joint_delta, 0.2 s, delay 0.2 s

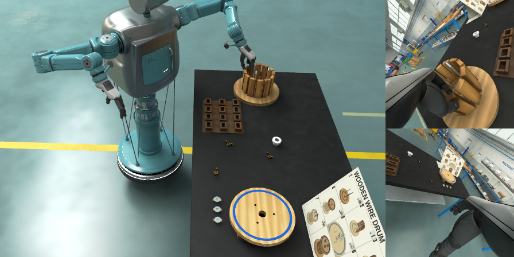R joints 93 107 -65 133 -92 72 -151, 358 -419 1103, 0 0 -100, 100 0 0, 96, tips 15 -12 123, 21 106 124, 4 106 125. L joints 122 86 -121 128 53 -65 65, 444 390 982, 1 1 -100, -97 -24 -1, 7, tips 15 -31 124, 16 -59 126, 6 -45 62. Torso joints 305. Base. Camera 1451 -1032 2157, -51 51 -69, 69 72 2

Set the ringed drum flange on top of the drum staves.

L500500500500500500500509t500505501i499492500m500501505 B500500500
